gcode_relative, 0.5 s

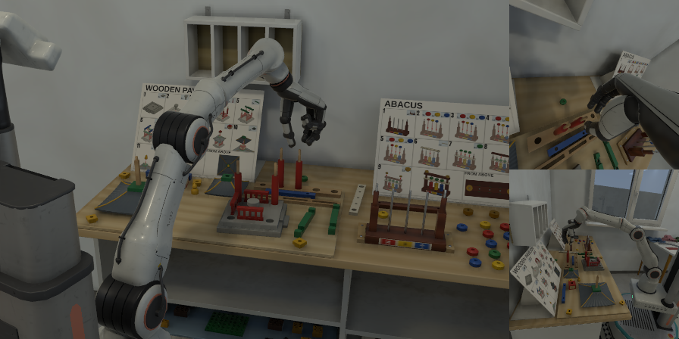R 789 -12 180, 0 0 -100, 86 -51 0, 31, tips 21 41 177, 34 92 178, 9 93 178, -14 57 94, -30 55 84. Base. Camera -636 -694 751, 79 46 -39, 51 -86 1

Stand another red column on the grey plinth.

G91 G1 X0.5 Y-0.2 Z-30.7 A0.0 B0.0 C0.0 S30.4
